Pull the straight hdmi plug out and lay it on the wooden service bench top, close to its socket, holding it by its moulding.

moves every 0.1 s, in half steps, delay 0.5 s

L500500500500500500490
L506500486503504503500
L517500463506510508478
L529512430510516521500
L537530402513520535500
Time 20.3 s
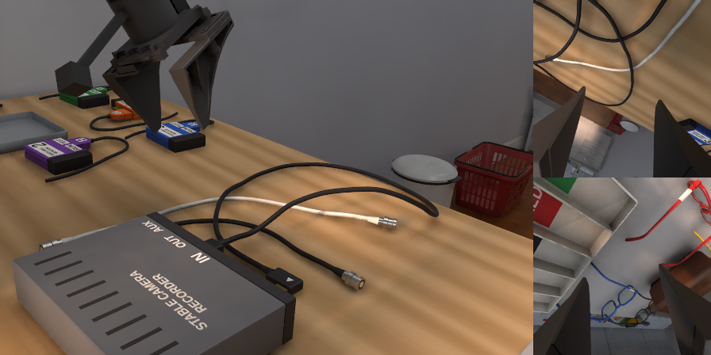C523 R580551274523593528484475596075 L479550392547585523421530553075

L536550392516518544500
L529564402516514546500
L516564429516504541500
L509554456513498532497
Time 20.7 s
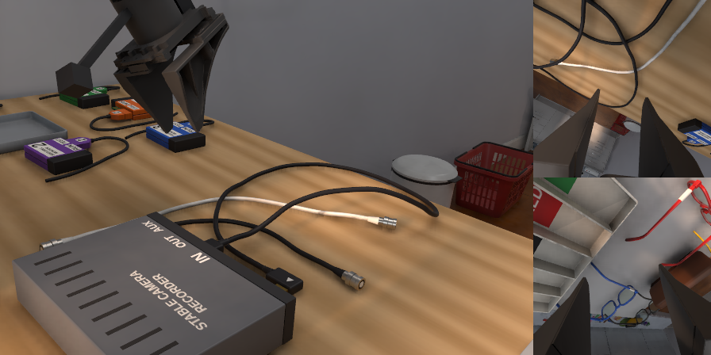C523 R580551274523593528484475596075 L483550387547585521424527559046

L504536479510494521500
L501520493
L499508501506494506500
hold
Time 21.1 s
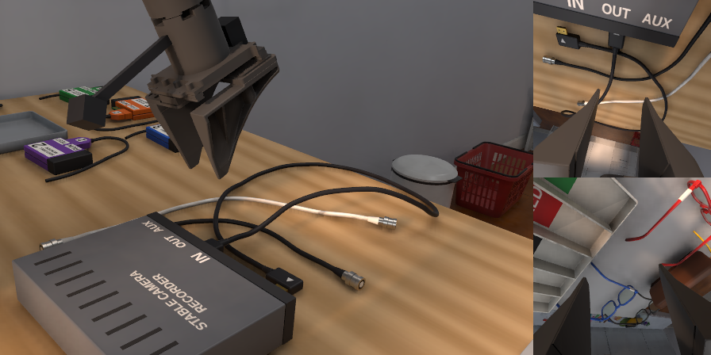C523 R580551274523593528484475596075 L490558370533592519432510572046

hold
hold
hold
L509506503501496496500
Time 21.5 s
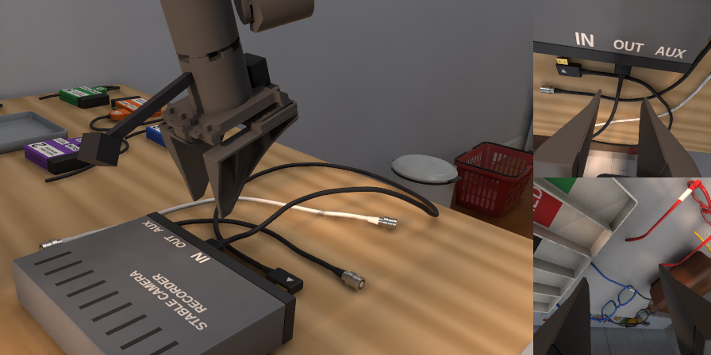C523 R580551274523593528484475596075 L491563366525594522431501572043

L517512503500494492500
L523526503498494487500
L524538501497494486500
L520546497497494486500
L516548496497494489500
L511542494497496492500
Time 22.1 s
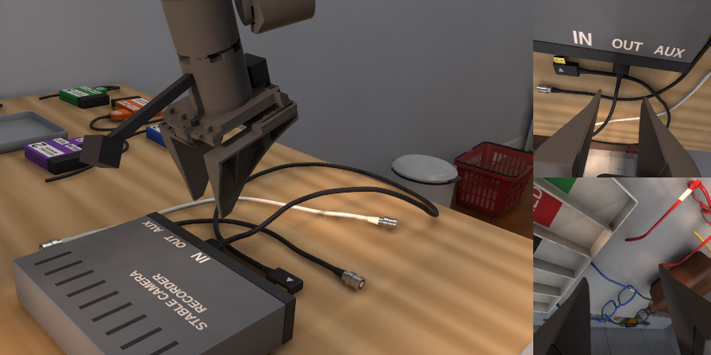C523 R580551274523593528484475596075 L491563367525594523430501572043

L508534497497496494500
L507524499
L506514497499498496500
L506508497
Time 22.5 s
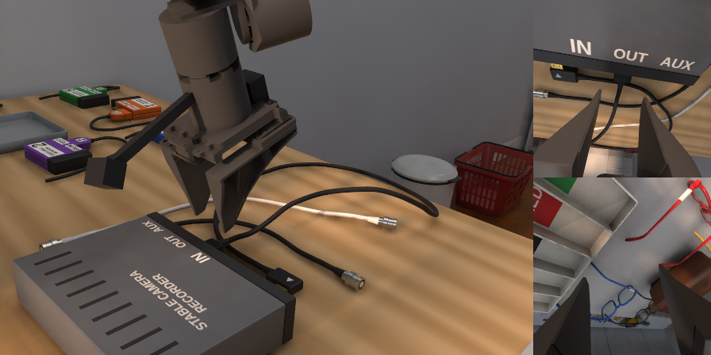C523 R580551274523593528484475596075 L491569366527594523429503570043

hold
L504502499499498499500
L504500499499498499460
L504500499499498499460
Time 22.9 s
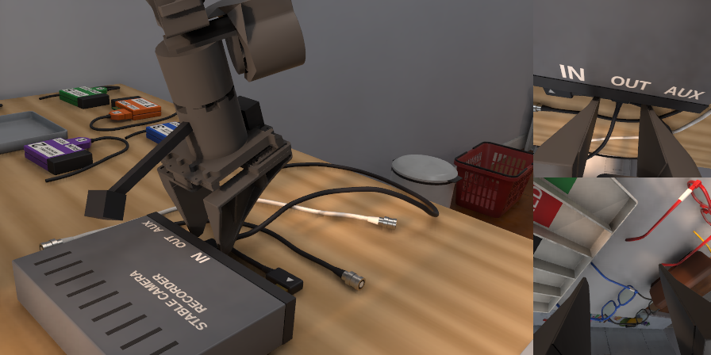C523 R580551274523593528484475596075 L491574366527594523428504569043

L504500499499500499460
hold
hold
hold
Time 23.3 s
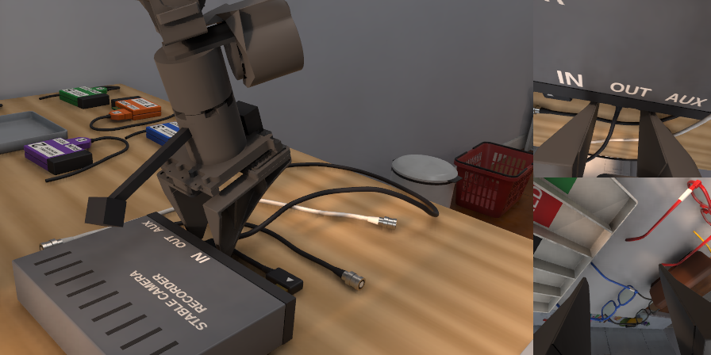C523 R580551274523593528484475596075 L491575366528593523428505569043

L528492514508498489500
L553482529515496479500
L578470549524492464500
L603456564532490453500
L625440581538486442500
L647424593545484432500
L658412602549482425500
L665406606551482419500
L651414595547484426500
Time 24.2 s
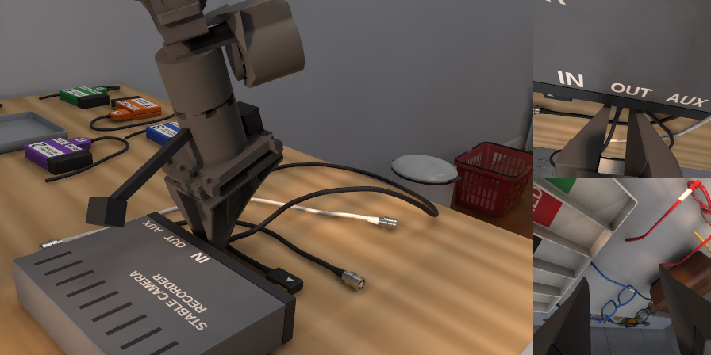C523 R580551274523593528484475596075 L492574366528593524427504569019

L627430574538488439500
L534476517510498482500
L472516481492504514500
L442534465483506528500
L430542457479508536500
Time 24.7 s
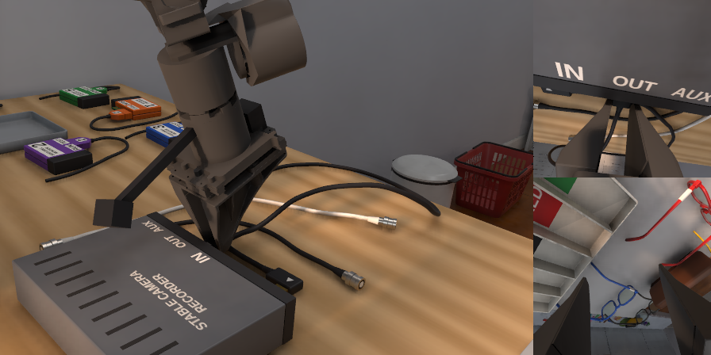C523 R580551274523593528484475596075 L502570374542583536426509566019

L439536462481506531500
hold
L473516482
hold
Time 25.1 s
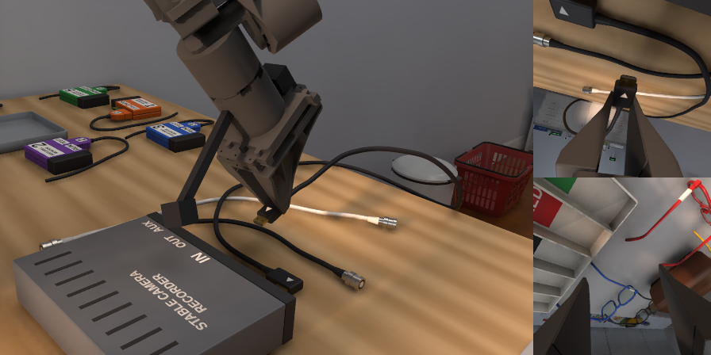C523 R580551274523593528484475596075 L506567375547579539426512566019

L493504493
L493504496497504503500
L482508499493514507500
L466514506490524513500
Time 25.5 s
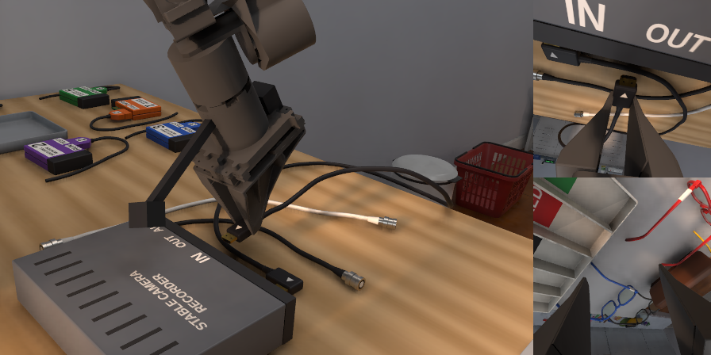C523 R580551274523593528484475596075 L499571371538587532426507567019

L455520517486530517500
L449526526487530519500
L455530529489526517500
L464534526490520513500
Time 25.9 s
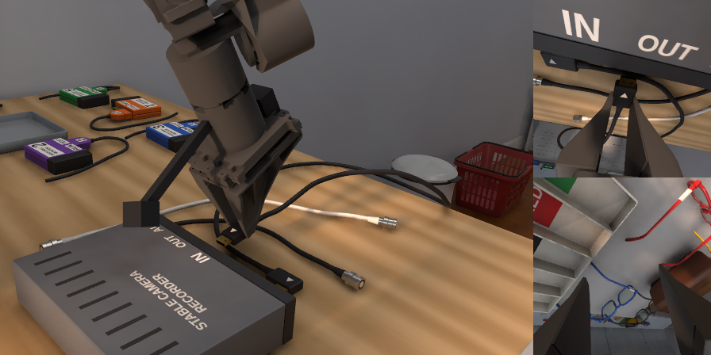C523 R580551274523593528484475596075 L499572371537587531427507568019

L473532519493514510500
L483528509494508506500
hold
L492514509
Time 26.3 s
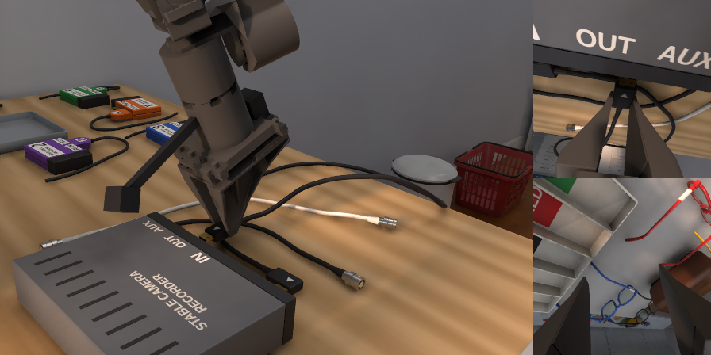C523 R580551274523593528484475596075 L493574375534591525432506573019

hold
hold
L503508517510500498519
L512506520
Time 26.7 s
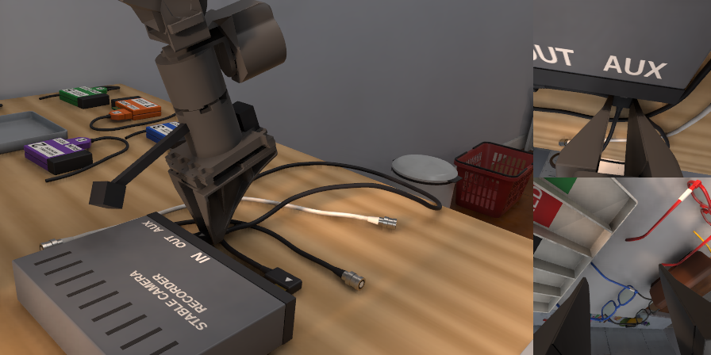C523 R580551274523593528484475596075 L490578377532593517436508576019

hold
hold
L500508531517500503500
L500500531
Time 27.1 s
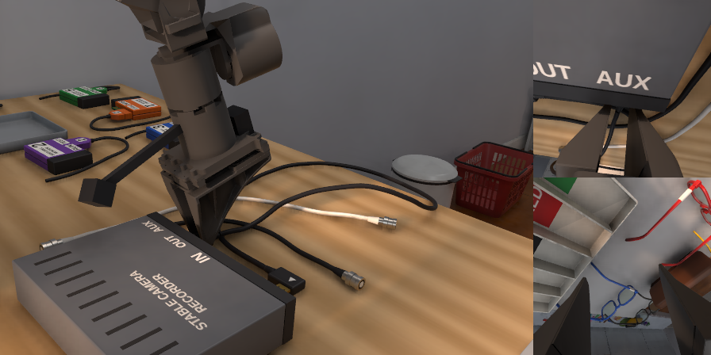C523 R580551274523593528484475596075 L488579376530594514436508576023

L500486531
L496466530518500498500
L493442524518500496500
L485424507515500490500
L470418493511500489500
L453422482510502487500
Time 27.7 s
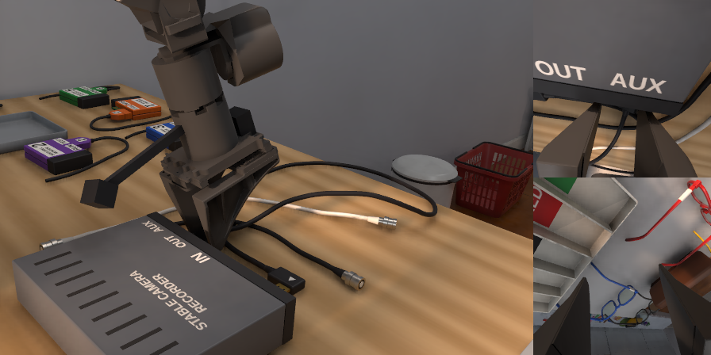C523 R580551274523593528484475596075 L489578375531594512436511576038

L439430477510502484500
L429444470511502483500
L425458465510502484500
L432472467508504486500
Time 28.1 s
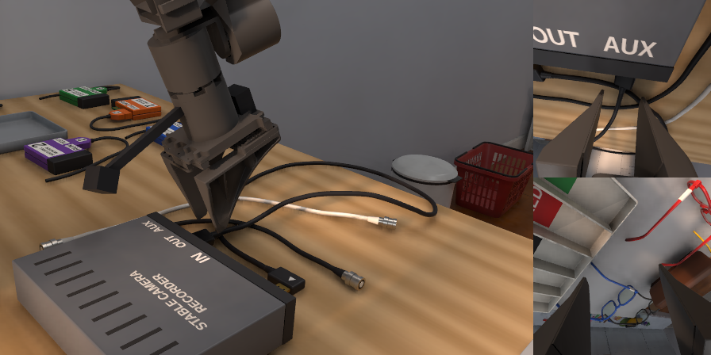C523 R580551274523593528484475596075 L490571378536591520436508577038

L442484474504504490500
L456494479503504494500
hold
hold
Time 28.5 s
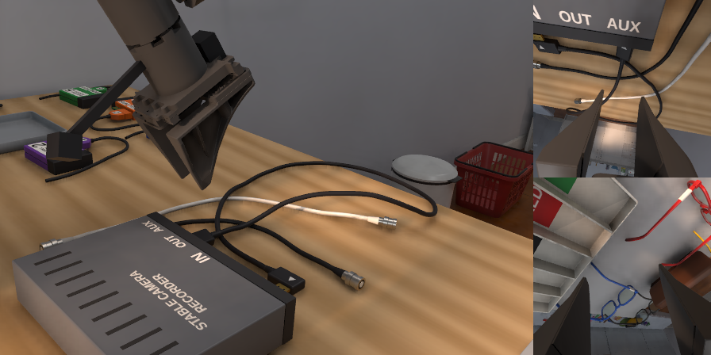C523 R580551274523593528484475596075 L483557376548583528437510577038

hold
hold
hold
hold
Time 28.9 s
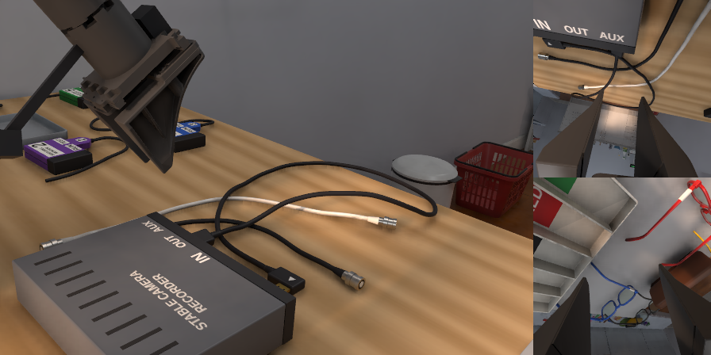C523 R580551274523593528484475596075 L475554373554578532438511578038

hold
hold
hold
hold
